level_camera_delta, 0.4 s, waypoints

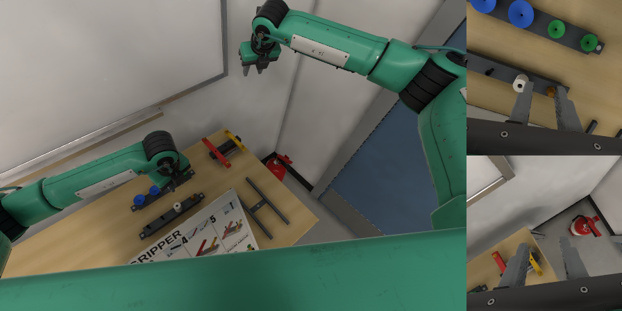R 65 417 636, -12 90 41, 96 0 27, 40. L -186 621 317, -5 100 5, 66 0 75, 28. Base. Camera 742, 0 82 57, 100 0 0

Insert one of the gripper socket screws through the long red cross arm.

R499500500 L396519393494492493500 B500500500
